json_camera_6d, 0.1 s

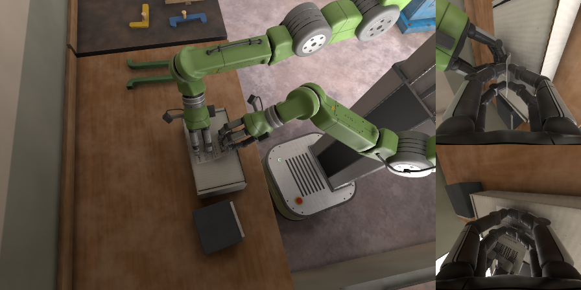R -49 12 764, 9 82 56, -22 -54 82, 0, tips 18 -7 146, 18 5 145, -18 2 144, -18 -10 146. L 21 -11 753, -79 39 47, 57 18 80, 0, tips 19 5 146, 18 -8 146, -18 -8 146, -18 5 146. Base. Camera 803, 3 -38 -93
{"right": {"position": [-0.049, 0.012, 0.764], "rotation": [-0.971, 0.200, -0.128, -0.218, -0.535, 0.816], "gripper": 0.000, "thumb": [0.018, -0.007, 0.146], "index": [0.018, 0.005, 0.145], "middle": [-0.018, 0.002, 0.144], "ring": [-0.018, -0.010, 0.146]}, "left": {"position": [0.021, -0.011, 0.753], "rotation": [-0.232, -0.903, 0.362, 0.569, 0.176, 0.803], "gripper": 0.000, "thumb": [0.019, 0.005, 0.146], "index": [0.018, -0.008, 0.146], "middle": [-0.018, -0.008, 0.146], "ring": [-0.018, 0.005, 0.146]}, "base": [0.000, 0.000, 0.000]}

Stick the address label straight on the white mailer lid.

{"right": {"position": [-0.047, 0.014, 0.768], "rotation": [-0.972, 0.204, -0.119, -0.213, -0.538, 0.816], "gripper": 0.000, "thumb": [0.018, -0.004, 0.144], "index": [0.018, 0.004, 0.145], "middle": [-0.018, 0.003, 0.144], "ring": [-0.018, -0.004, 0.144]}, "left": {"position": [0.021, -0.011, 0.753], "rotation": [-0.231, -0.903, 0.362, 0.570, 0.176, 0.803], "gripper": 0.001, "thumb": [0.019, 0.007, 0.145], "index": [0.018, -0.010, 0.145], "middle": [-0.018, -0.009, 0.145], "ring": [-0.018, 0.007, 0.145]}, "base": [0.000, 0.000, 0.000]}
